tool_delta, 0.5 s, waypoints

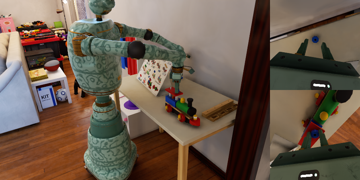R 225 551 1138, 0 100 0, -29 0 -96, 26. L 363 657 1691, 12 99 0, -2 0 -100, 46. Base. Camera 711, -3 43 90, 100 6 0

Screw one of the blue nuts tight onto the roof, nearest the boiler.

R499500500500501604474 L500500500 B500500500
